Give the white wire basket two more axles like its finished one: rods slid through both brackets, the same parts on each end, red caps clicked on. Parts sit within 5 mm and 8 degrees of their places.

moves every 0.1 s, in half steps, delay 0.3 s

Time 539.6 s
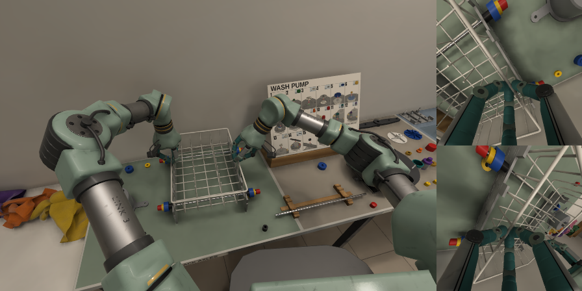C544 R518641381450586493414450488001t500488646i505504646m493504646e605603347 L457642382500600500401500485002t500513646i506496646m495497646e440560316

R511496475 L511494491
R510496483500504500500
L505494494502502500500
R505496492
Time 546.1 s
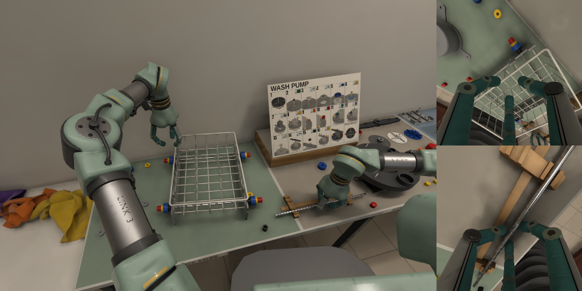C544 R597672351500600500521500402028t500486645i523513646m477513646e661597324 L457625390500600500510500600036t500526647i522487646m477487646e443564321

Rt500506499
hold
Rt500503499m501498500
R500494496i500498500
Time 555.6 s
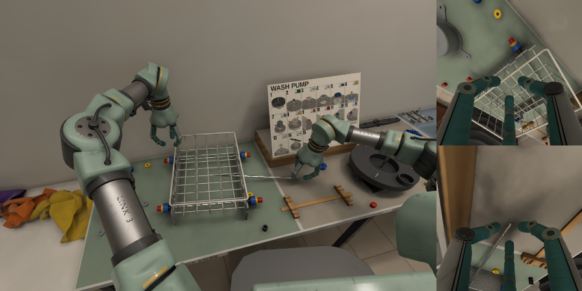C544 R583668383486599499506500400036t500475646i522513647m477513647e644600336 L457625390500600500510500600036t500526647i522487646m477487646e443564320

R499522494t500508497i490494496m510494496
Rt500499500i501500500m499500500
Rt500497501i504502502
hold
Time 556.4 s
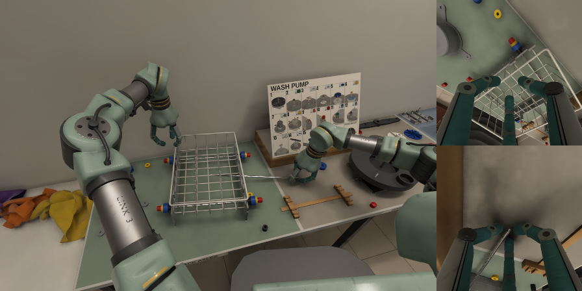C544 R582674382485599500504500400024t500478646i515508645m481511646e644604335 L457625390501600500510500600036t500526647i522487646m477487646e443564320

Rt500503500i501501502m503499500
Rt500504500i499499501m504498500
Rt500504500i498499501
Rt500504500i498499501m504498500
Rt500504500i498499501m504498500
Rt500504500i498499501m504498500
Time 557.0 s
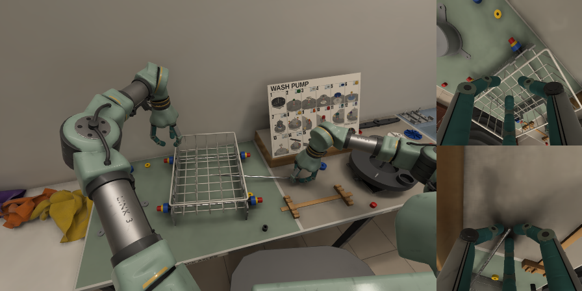C544 R582674382485599500504500400020t500481646i515508645m484509646e644604335 L457625390501600500510500600036t500526647i522487646m477487646e443564321

Rt500504500i498499501m504498500
Rt500504500i497498501m504497500
Rt500499500i502501501m504497500
Rm504497500
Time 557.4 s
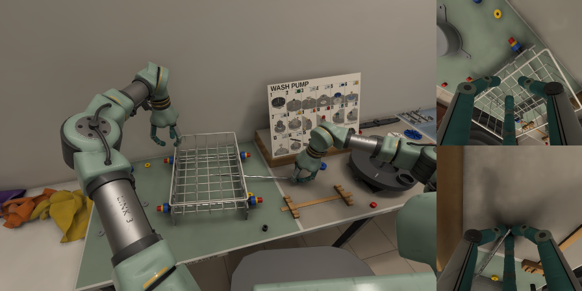C544 R582674382485599500504500400012t500486646i511507646m488508646e644604335 L457625390500600500510500600036t500526647i522487646m477487646e443564321

Rm505496499
Rm505496500
Rt500504498i497498499m504496497
Rt500509496i491495495m509493493
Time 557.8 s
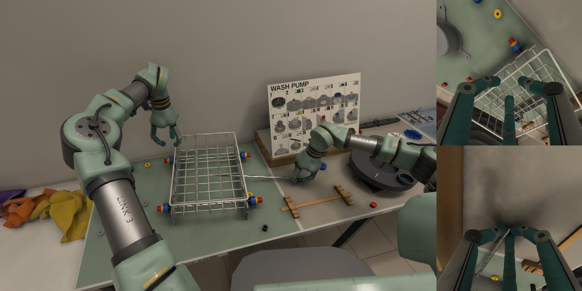C544 R582674382485599500504500400010t500485647i511506646m491506647e644604335 L457625390501600500510500600036t500526647i522487646m477487646e443564321

Rt500514493i485492491m515490488
Ri487492492
hold
hold
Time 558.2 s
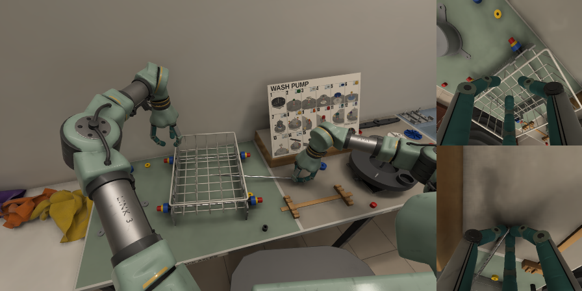C544 R582674382485599500504500400003t500487646i508505644m496505645e644604335 L457625390501600500510500600036t500526647i522487646m477487646e443564321

R500502498t500510495i490494494m510492492
Rt500503498i499499498m500498497
Rt500494500i508504502m489504501
R500502498t500491501i512506503m486506502
R500502498t500491502i512506503m486506503
Rt500492502i511506503
Rt500494501i510505503m497501500
Rt500495501i510505503
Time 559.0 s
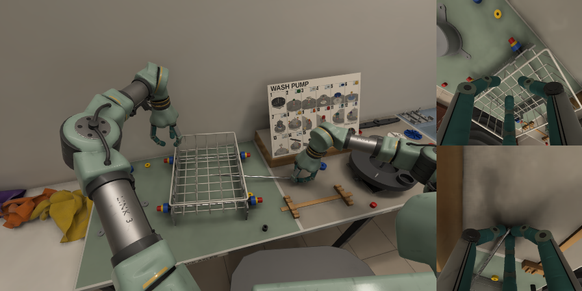C544 R582674382485599500504500400010t500484645i510507644m491507645e644604335 L457625390501600500510500600036t500526647i522487646m477487646e443564321

Ri510505504
Rt500499500i506503502m502499499
Rt500506498i497498499m508496497
Rt500512496i490494496m514492494
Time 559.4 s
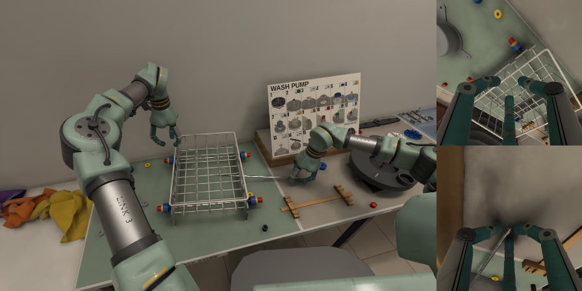C544 R582674382485599500504501400027t500476647i516510645m481511646e644604335 L457625390501600500510500600036t500526647i522487646m477487646e443564321

Rt500513495i487492494m514492493
Rt500509496m510494494
Rt500507498i493496497m506495497
Rt500504499i497497499m503497499
Rt500503500i499499501m501498501
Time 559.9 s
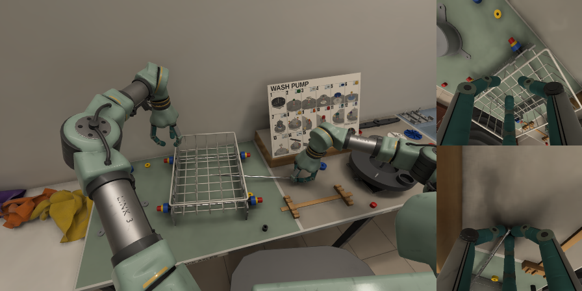C544 R582674382485599500504500400011t500484644i511506643m490506643e644604335 L457625390501600500510500600036t500526647i522487646m477487646e443564321

Rt500504499i497497499m503497499
Rt500505497i495496497m504496497
Rt500507497i494495496m506495496
hold
Rt500508497i493495496m507495496
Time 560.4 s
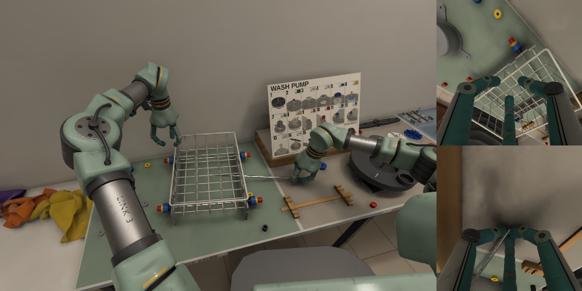C544 R582674382485599500504500400004t500486644i507505642m494505642e644604335 L457625390500600500510500600036t500526647i522487646m477487646e443564321

Ri492495496
Rt500508496
R500494498500498498500t500509496
R500488500501498494500
R500478502501498490500
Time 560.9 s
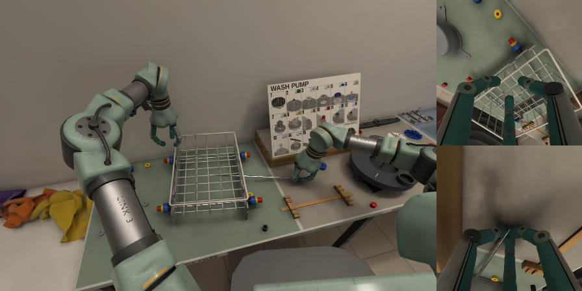C544 R582674382485599500504501400003t500487644i507505642m495505642e644604335 L457625390500600500510500600036t500526647i522487646m477487646e443564321

R496468504501498486500t500505498i496497498m503497498
R485460505502498482500
R474458503500496480500
R458462500500496482500m504496498
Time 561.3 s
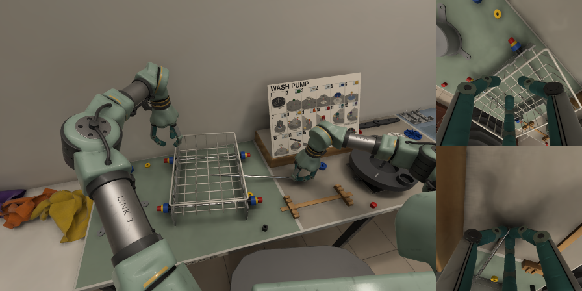C544 R582673382488599500505501400002t500488644i506505643m494505642e643603336 L457625391500600500510500600036t500526647i522487646m477487646e443564321

R448470499501498486500
R438480496501498492500
R434488493t500503499i498498499m501498499
R431494491t500501500i500499500m500499500
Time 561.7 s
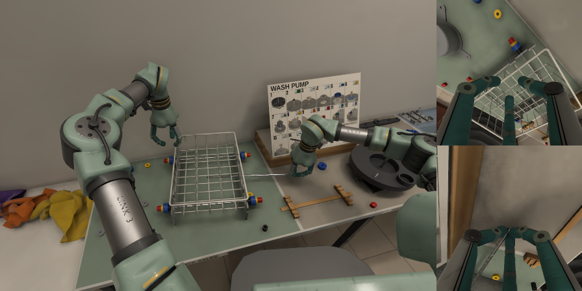C544 R579667383497600500507500400003t500488644i507505643m494505643e637597339 L457625390500600500510500600036t500526647i522487646m477487646e443564320

R429498491t500502500
R428498493i499498500
R430498493
R438498494t500503499i497498499m502498499
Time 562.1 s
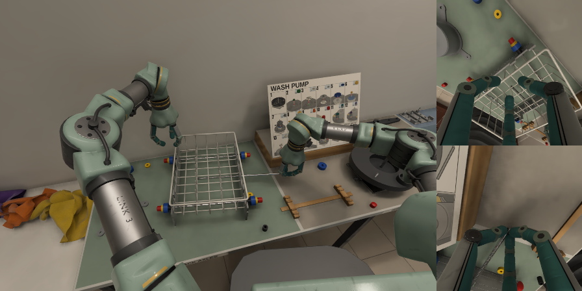C544 R568666382500600500508500400004t500487645i507505644m494505643e628595343 L457625390500600500510500600036t500526647i522487646m477487646e443564320

R446498493t500504498i496497498m503497498
R460500494t500505498i495497497m504496498
R472498495t500506497i494496496m506496497
Rt500506497i493495496m507495496
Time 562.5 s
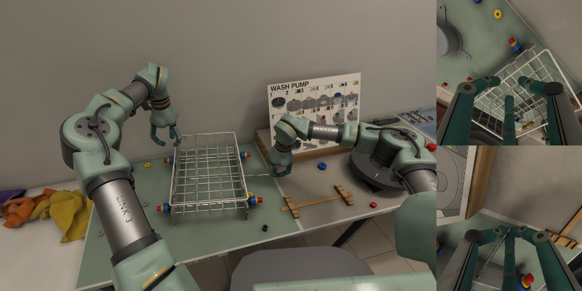C544 R557666382500600500508500400004t500488645i507505644m493505644e618596345 L457625390501600500510500600036t500526647i522487646m477487646e443564320

R494498497
hold
hold
R500498496
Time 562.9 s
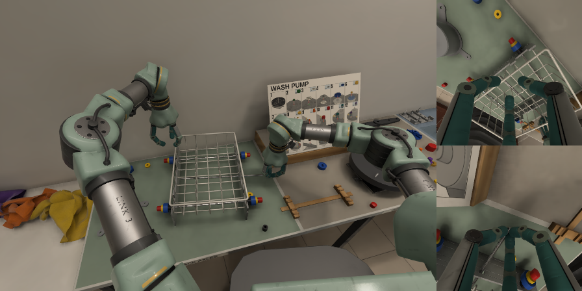C544 R553666381500600500508500400002t500489645i507505644m494505644e614596346 L457625390501600500510500600036t500526647i522487646m477487646e443564320

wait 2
R500496496500500498500
R498492496500502496500
R496490498501502494500
R494490497501500492500
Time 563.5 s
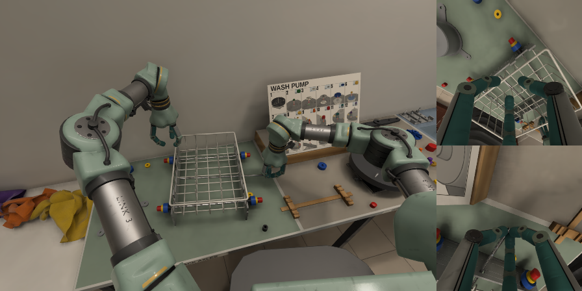C544 R553666381500600500508500400002t500489645i507505644m494505644e613596346 L457625390501600500510500600036t500526647i522487646m477487646e443564320

R492492497
R490494497
R492494497500500498500
hold
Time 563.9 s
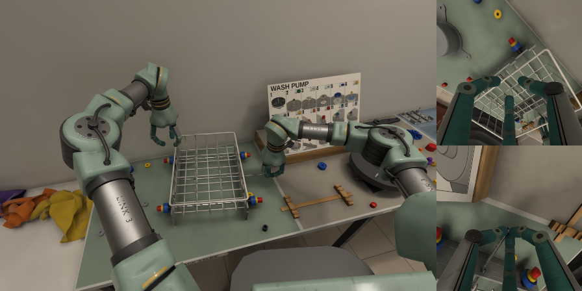C544 R552665381503600500507500400002t500489645i507505644m494505644e612595346 L457625390501600500510500600036t500526647i522487646m477487646e443564320

R498496498
hold
hold
hold
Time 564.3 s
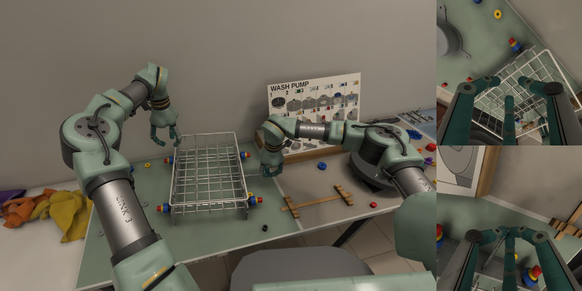C544 R551664381505600500507500400002t500489645i507505644m494505644e609594347 L456625390501600500510500600036t500526647i522487646m477487646e443564320

R500498496
R498498496
R494498495
R494498497
R494498497
hold
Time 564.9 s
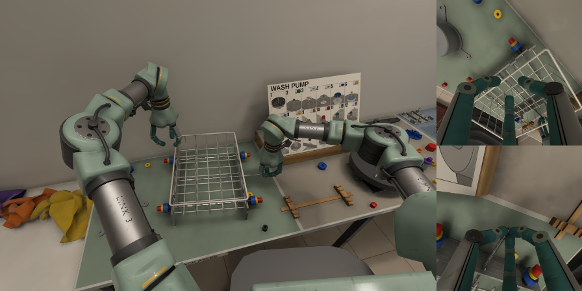C544 R550664381505600500507500400002t500489645i507505644m494505644e609594347 L457625390501600500510500600036t500526647i522487646m477487646e443564320

R500498496500500498500
R504498496
R502498496
R500498498
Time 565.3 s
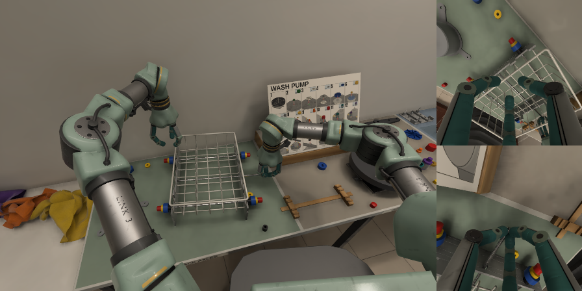C544 R549664381505600500507500400002t500489645i507505644m494505644e608594347 L456625390501600500510500600036t500526647i522487646m477487646e443564320

R498498498
hold
R502496498e496510502
hold
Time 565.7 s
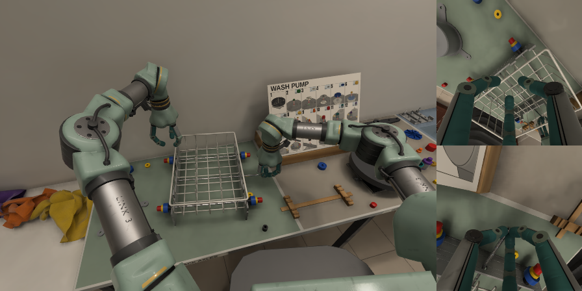C544 R549664381506600500507500400002t500489645i507505645m494505644e607594347 L456625390501600500510500600036t500526647i522487646m477487646e443564320

hold
R500498498
R498498496
R496498496
